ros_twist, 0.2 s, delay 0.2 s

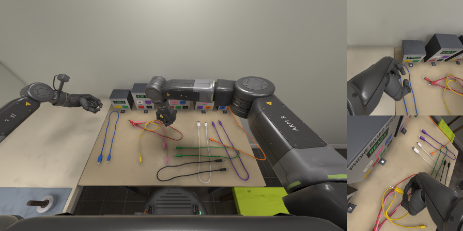R 454 61 861, 1 46 -89, -9 -89 -46, 0, tips 16 38 107, 19 52 108, 7 45 62, -10 43 56, -22 42 51. L 488 363 911, -16 -66 -74, -93 -16 34, 5, tips 17 -33 106, 18 -61 107, 6 -43 74, -10 -40 66, -22 -39 59. Base. Head 0 50. Camera 87 3 1383, 61 0 -79, 0 -100 0

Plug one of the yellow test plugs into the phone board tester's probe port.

right_twist: {linear: {x: 0.101, y: -0.001, z: -0.070}, angular: {x: 0.00, y: 0.08, z: 0.04}}
right_gripper: {position: 0.000}
right_thumb: {thumb_x: 0.000, thumb_y: 0.000, thumb_z: 0.000}
right_index: {index_x: 0.000, index_y: 0.000, index_z: 0.000}
right_middle: {middle_x: 0.000, middle_y: 0.000, middle_z: 0.000}
right_ring: {ring_x: 0.000, ring_y: 0.000, ring_z: 0.000}
right_little: {little_x: 0.000, little_y: 0.000, little_z: 0.000}
left_twist: {linear: {x: 0.000, y: 0.000, z: 0.000}, angular: {x: 0.00, y: 0.00, z: 0.00}}
left_gripper: {position: 0.005}
left_thumb: {thumb_x: 0.000, thumb_y: 0.000, thumb_z: 0.000}
left_index: {index_x: 0.000, index_y: 0.000, index_z: 0.000}
left_middle: {middle_x: 0.000, middle_y: 0.000, middle_z: 0.000}
left_ring: {ring_x: 0.000, ring_y: 0.000, ring_z: 0.000}
left_little: {little_x: 0.000, little_y: 0.000, little_z: 0.000}
cmd_vel: {linear: {x: 0.000, y: 0.000}, angular: {z: 0.00}}
head: {pan: 0.00, tilt: 0.00}
